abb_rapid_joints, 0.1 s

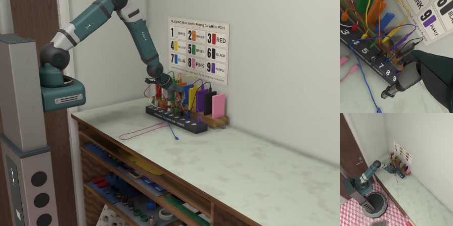R joints 7 45 112 -17 -10, 620 -59 120, 5 -11 -99, 100 2 5, 63, tips 15 -7 124, 15 100 126, 6 43 74. Torso joints 741. Base. Camera -550 -1573 732, 56 76 -32, 80 -60 -1
MoveAbsJ [6.9,45.5,111.8,-17.4,-10.2], vmax, fine, tool0;
g_MoveTo 63.3;
Set_thumb [15.2,-6.7,124.4];
Set_index [15.2,99.9,125.6];
Set_middle [6.0,43.3,74.2];
Set_torso [741.3];
Set_base [0.0,0.0,0.0];

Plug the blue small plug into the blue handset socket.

MoveAbsJ [8.3,44.2,113.8,-18.4,-9.4], vmax, fine, tool0;
g_MoveTo 57.7;
Set_thumb [15.2,-0.7,124.4];
Set_index [15.2,95.9,125.6];
Set_middle [6.0,43.2,74.2];
